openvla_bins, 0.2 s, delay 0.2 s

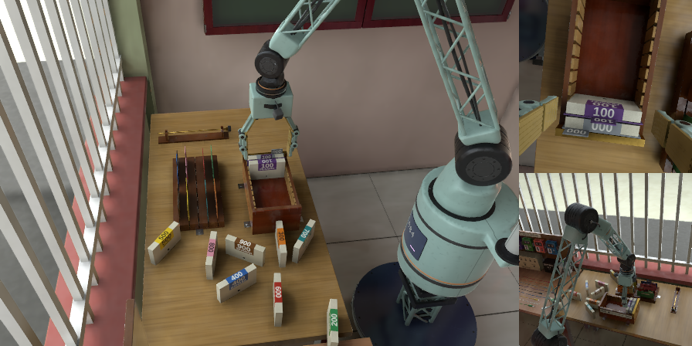R 27 -69 1508, -3 73 69, -99 8 -12, 131. Base. Camera 1156, 2 -72 -69

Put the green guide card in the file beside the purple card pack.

124 123 126 128 129 129 132 128 128 128
